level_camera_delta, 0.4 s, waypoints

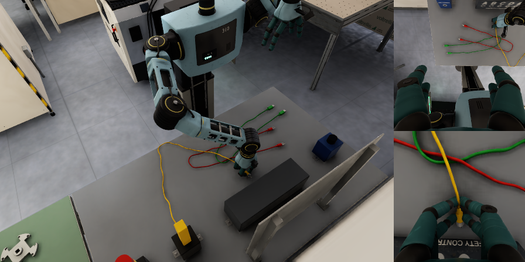R 144 951 515, 0 100 0, 81 0 59, 0, tips 19 -5 131, 19 5 131, -19 12 130, -19 -11 130. L 272 509 797, 0 100 0, -84 0 -54, 112, tips 19 66 131, 19 -66 131, -19 -66 131, -19 66 131. Base. Camera 966, -5 79 61, 100 6 0

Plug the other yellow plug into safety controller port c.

R506474496500507500501t500521487i500468478m500472483r500529482 L500500499500500500500 B500500500
